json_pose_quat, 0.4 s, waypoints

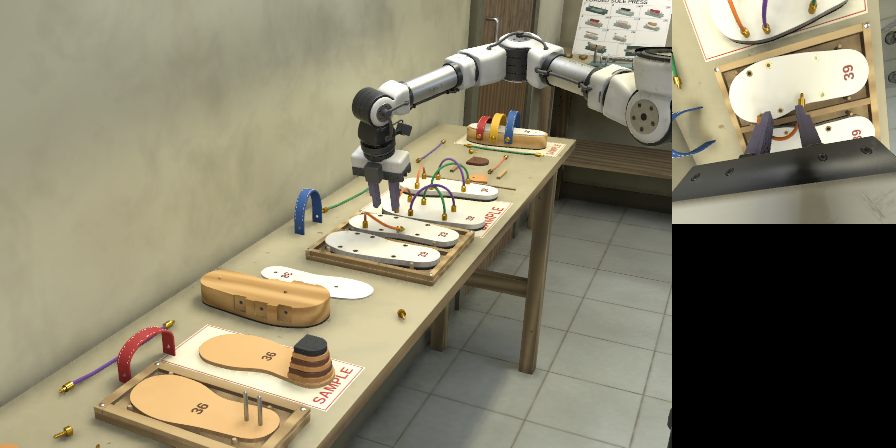R 748 54 94, -2 -28 -96, -100 4 1, 32. Base. Camera 149 1473 659, 42 -83 -37, -89 -45 0
{"arm": {"position": [0.748, 0.054, 0.094], "rotation": [0.106, 0.688, -0.712, 0.092], "gripper": 0.032}, "base": [0.000, 0.000, 0.000]}

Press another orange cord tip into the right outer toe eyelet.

{"arm": {"position": [0.722, 0.065, 0.085], "rotation": [0.265, 0.598, -0.723, 0.223]}}
